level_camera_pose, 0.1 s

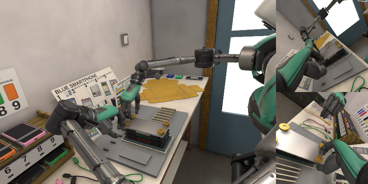R -57 379 656, -1 100 0, -63 -1 -78, 36, tips 15 21 124, 24 72 126, 6 72 126, -9 39 64, -22 40 59. L -97 328 462, 16 94 31, -46 35 -82, 17, tips 15 -31 125, 23 -63 125, 6 -63 125, -10 -41 66, -21 -39 59. Base. Camera 494, -3 38 92, 100 9 0
R486595414499600500437499422036t500500500i500500500m500500500r500500500l500500500 L476582365516594531454535418017t500500500i500500500m500500500r500500500l500500500 B500500500

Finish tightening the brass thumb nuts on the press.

R489592412499600500446499416036r499501501 Lm500501500r500501499
